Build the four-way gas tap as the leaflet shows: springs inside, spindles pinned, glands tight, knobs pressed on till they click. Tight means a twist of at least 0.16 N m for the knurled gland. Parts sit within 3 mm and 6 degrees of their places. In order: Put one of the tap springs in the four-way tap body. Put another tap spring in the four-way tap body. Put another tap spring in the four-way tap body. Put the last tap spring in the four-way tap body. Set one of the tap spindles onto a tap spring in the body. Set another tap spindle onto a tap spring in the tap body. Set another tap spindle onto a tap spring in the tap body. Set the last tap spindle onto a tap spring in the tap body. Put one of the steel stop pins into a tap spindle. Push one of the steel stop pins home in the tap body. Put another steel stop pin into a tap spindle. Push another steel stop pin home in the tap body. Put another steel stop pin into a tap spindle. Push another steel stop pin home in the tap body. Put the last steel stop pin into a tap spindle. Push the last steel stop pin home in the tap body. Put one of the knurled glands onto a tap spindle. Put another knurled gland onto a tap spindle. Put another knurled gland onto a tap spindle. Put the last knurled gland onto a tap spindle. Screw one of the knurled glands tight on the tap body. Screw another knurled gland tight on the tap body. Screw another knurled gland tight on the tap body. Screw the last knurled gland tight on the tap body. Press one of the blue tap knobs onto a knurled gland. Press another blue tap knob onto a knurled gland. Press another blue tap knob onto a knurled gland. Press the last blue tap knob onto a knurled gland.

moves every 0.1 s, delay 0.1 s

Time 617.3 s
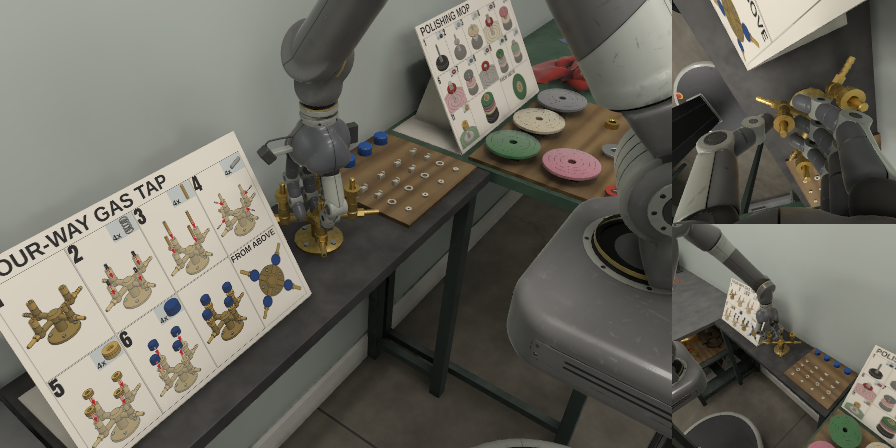C537 R497651459500600501461499592025t500475675i530519677m500523678r470519677e543510408

R500500501500533500500t500507498
R500500501500539500500
R500500501500540500500
R501500501500540500500
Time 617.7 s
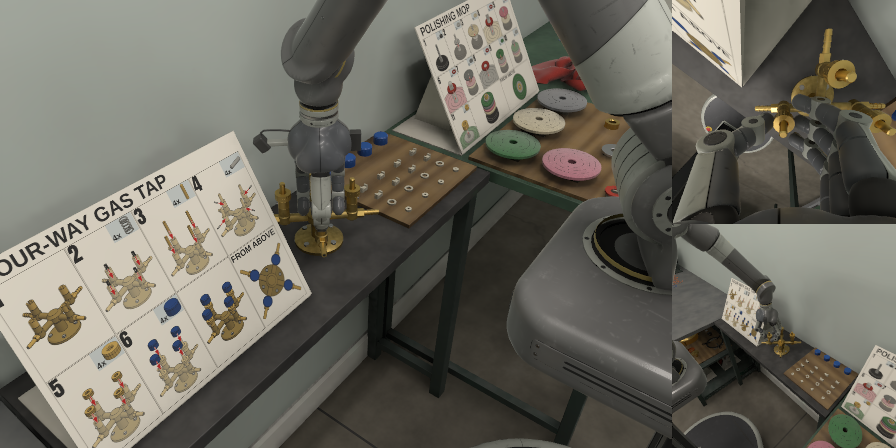C537 R497651459501600501512499599025t500475675i530519677m500523678r470518677e540511404

R501500501500540500500m500494498
R501500501500541500500
R501500501500541500500
R501500501500540500500
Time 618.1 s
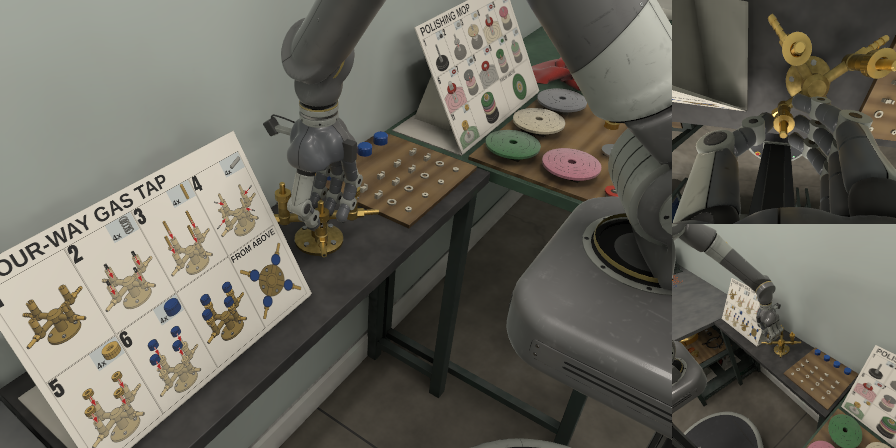C537 R497651459501600500567499574024t500475675i530519677m500523678r470518677e537513400

R501500500500540500500e491506487
R501500500500540500500
R501500500500540500500
R501500500500540500500
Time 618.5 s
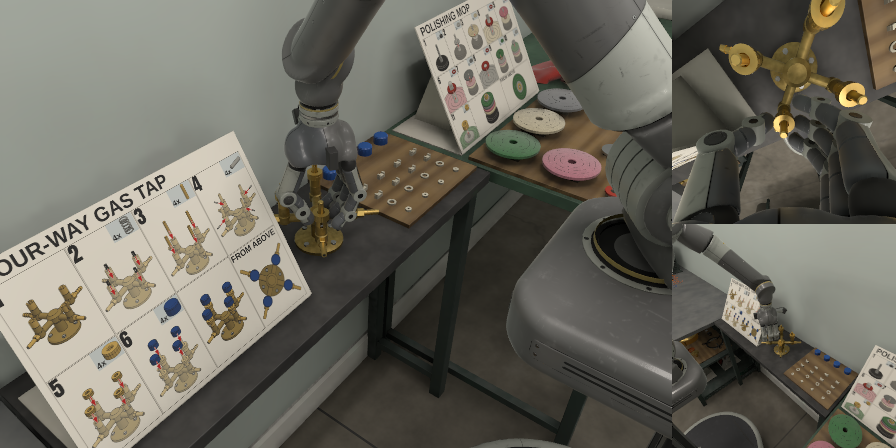C537 R497651459500600500598500520025t500475675i530519677m500523678r470518677e533515395

R501500500500540500500
R501500500500540500500
R501500499499540500500
R501500499499540500500
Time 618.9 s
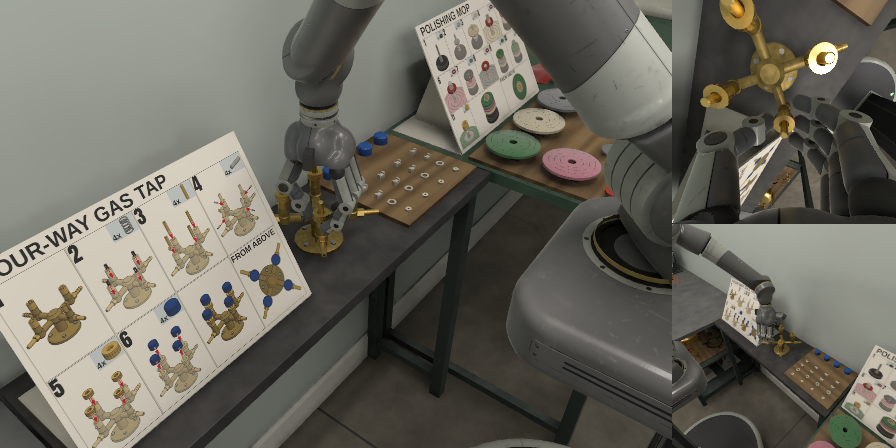C537 R497651459500600499591500459025t500475675i530519677m500523678r470518677e530518390

R501500499500539500500
R501500499500539500500
R501500499500540500500
R501500499500540499500
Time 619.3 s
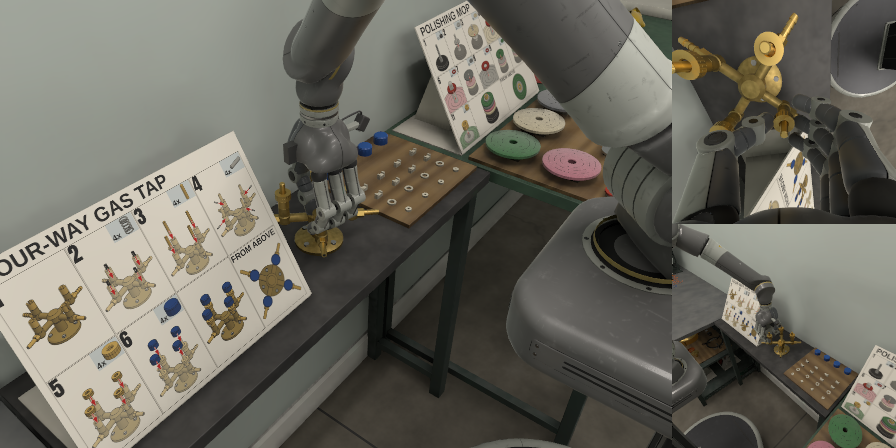C537 R497651459499600499550500413025t500475675i530519677m500523678r470518677e527521386

R501500499499540499500
R500500499499540500500
R500500499500540500500
R500500499500539500500
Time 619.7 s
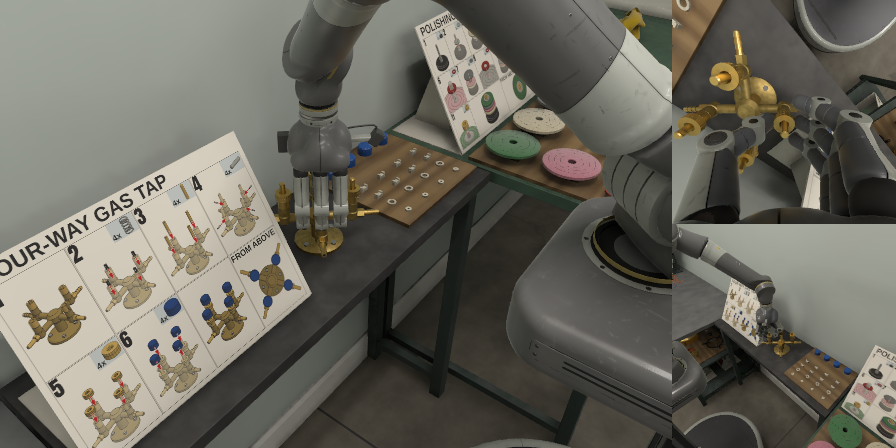C537 R497651459499600499490499401025t500475675i530519677m500523678r470518677e524524383

R500500499500539500500
R500500499500540500500
R500500499500540500500
R500500499500540500500
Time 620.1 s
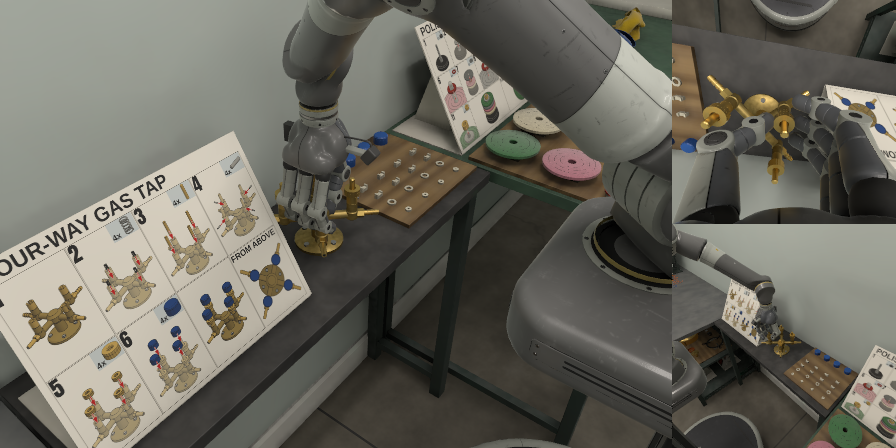C537 R497651459499600500434500425025t500475675i530519677m500523678r470518677e522527380

R500500499500540500500
R499500500500540500500
R499500500500540500500
R500500500500540500500
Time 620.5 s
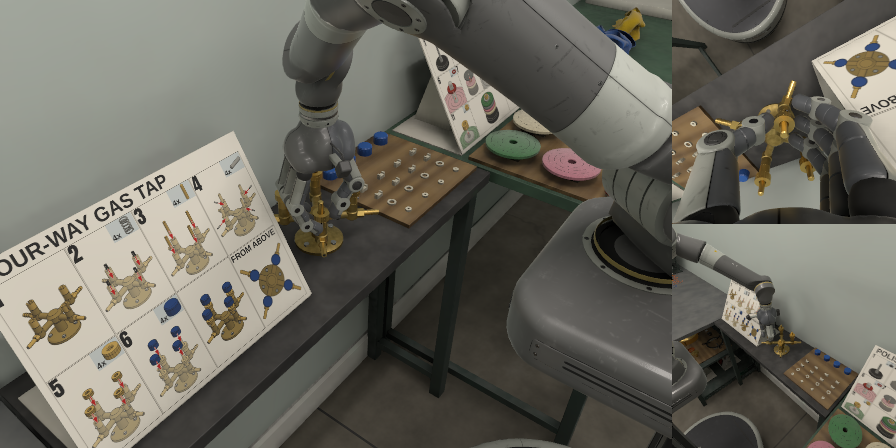C537 R497651459499600501402500478025t500475675i530519677m500523678r470518677e520530377

R500500500500539501500
R499500500500539501500
R500500500499540500500
R500500500499535500500
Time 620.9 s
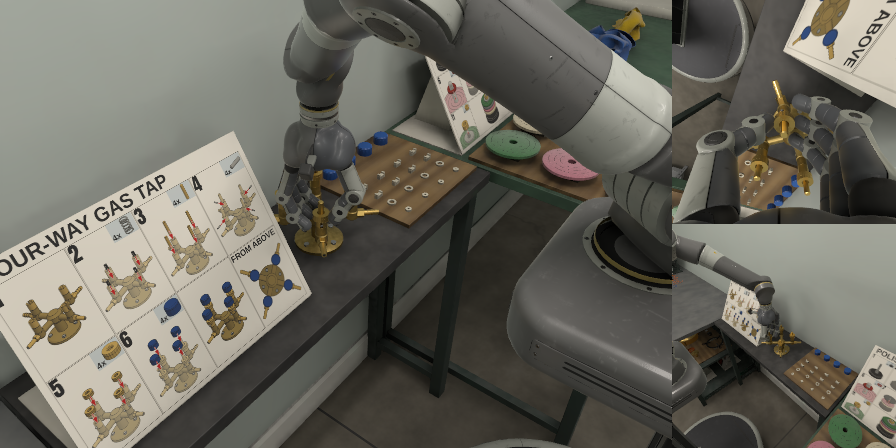C537 R497651459499600501408499539025t500475675i530519677m500523678r470518677e518532376

R499500501500527500500
R500500501500517500500
R500500500500507500500
hold
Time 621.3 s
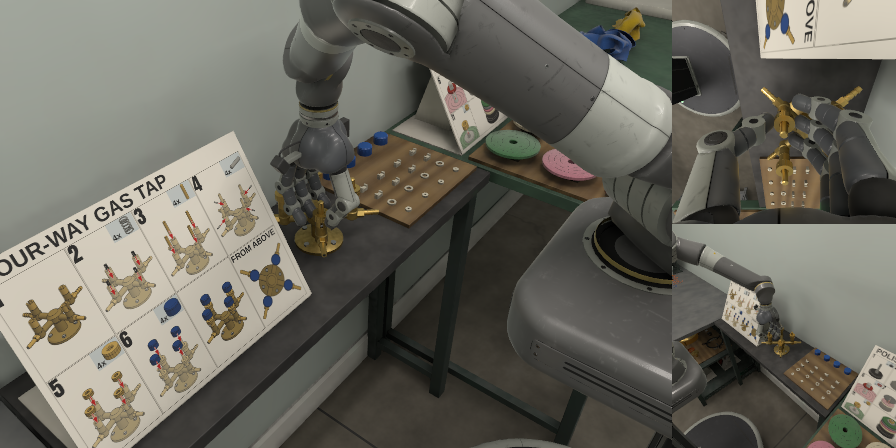C537 R497651459500600501428499569025t500476675i530519677m500524678r470518677e518533375

hold
Rt500505499m500494499
Rt500502500m500498500
Rt500499500i500501500m500501500r500501500
Rt500498500i500503500m500502500r500503500
Rt500497500i500504500m500503500r500504500
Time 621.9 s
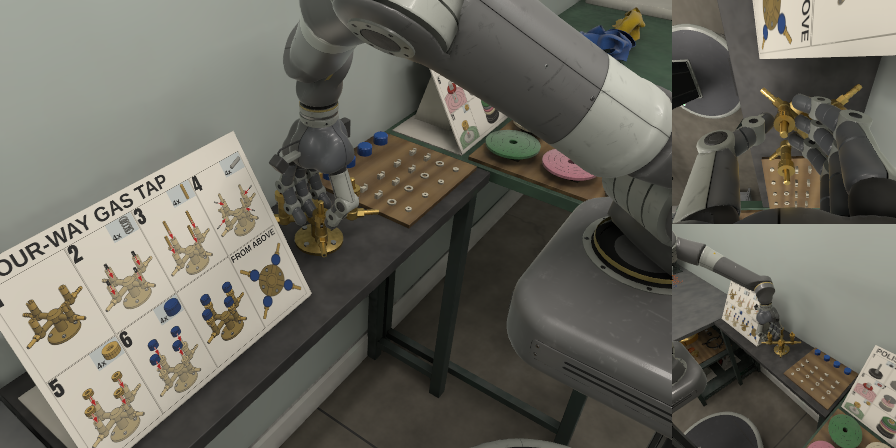C537 R497651459500600501428499569027t500474676i530520677m500525679r470519677e518533375

Rt500496500i500505500m500504500r500505500
Rt500494500i500508501m500505500r500508501
R500500501t500496500i500507501r500508501
Rt500497500m500502499
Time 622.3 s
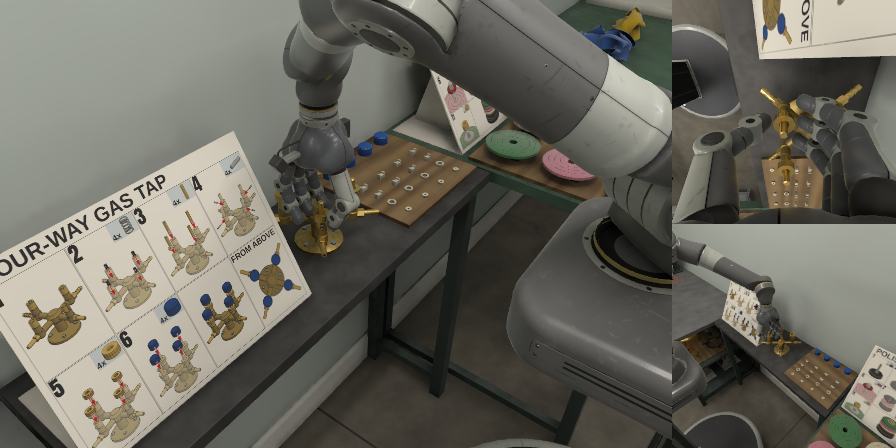C537 R497651459500600501428499569037t500469676i530527678m500530679r470526678e518533376

R500500500
R500500500500499500500i500502500
R500500500500491500500r500501500
R500500500500480500500
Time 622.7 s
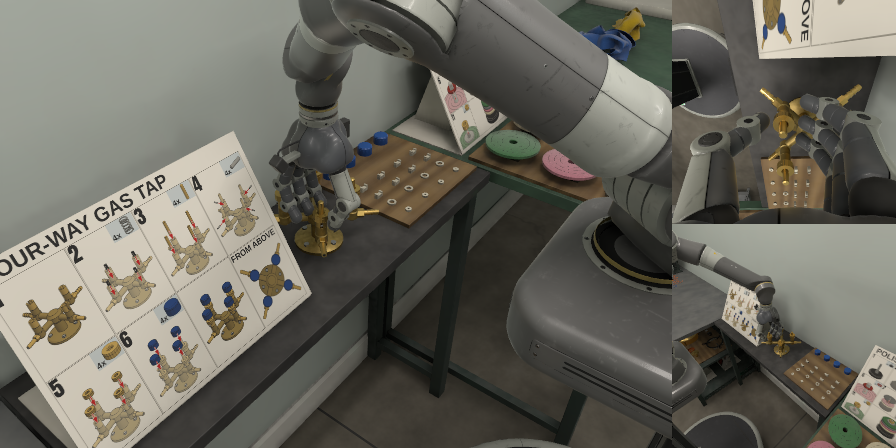C537 R497651459500600501424499564038t500468676i530530678m500530678r470529678e518533376

R500500500500468500500e501498500
R500500500500460500500
R499500499500456500500
R500500499500455500500
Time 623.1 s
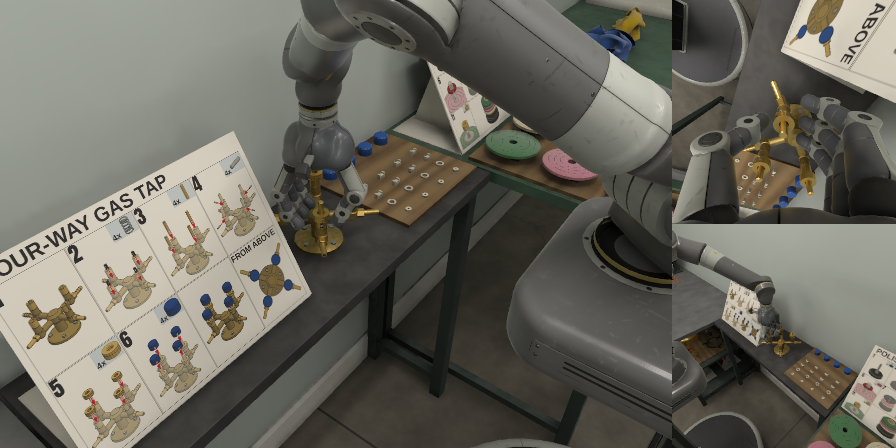C537 R496651459499600501401499512039t500468676i530530678m500530678r470530678e519531377

R501500500500455500500
R500499500500456500500
R500500500500456500500
R500500500500455500500
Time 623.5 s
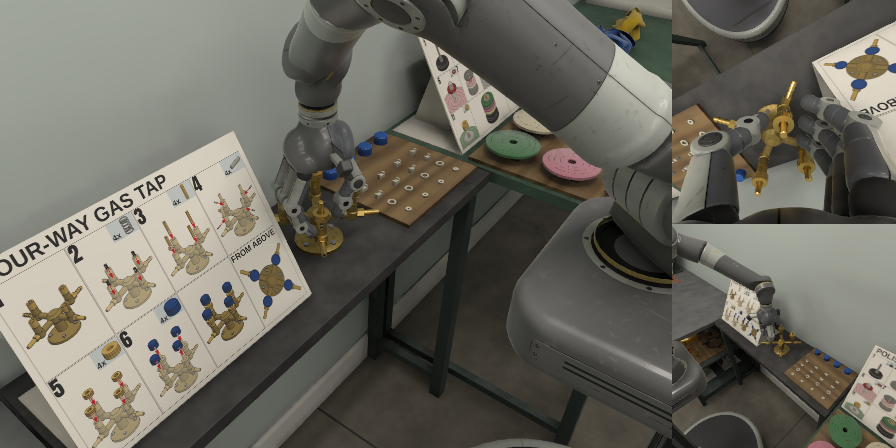C537 R497651459499600500416499445039t500468676i530530678m500530678r470530678e521528380

R500500499500455500500
R501500499500456500500
R501500500501456500500
R501499500501455501500
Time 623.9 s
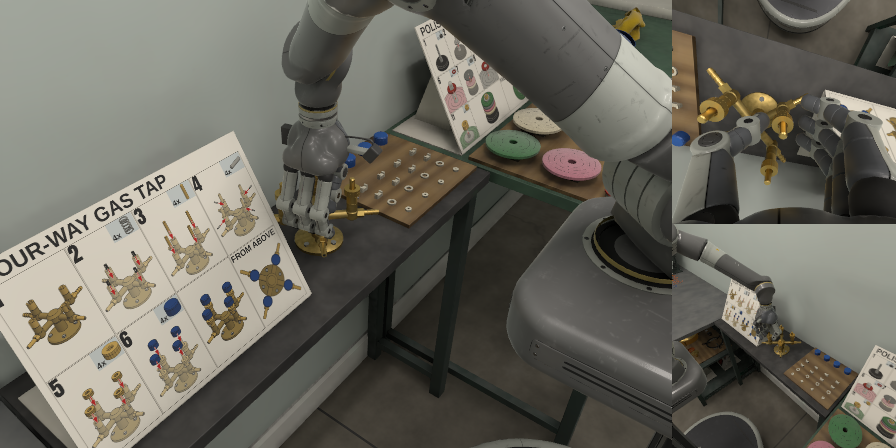C537 R497651458499600500471500404039t500468676i530530678m500530678r470530678e523525382

R501499500500455500500
R501499500500456500500e504495506
R500500500500456500500
R500500500500456500500
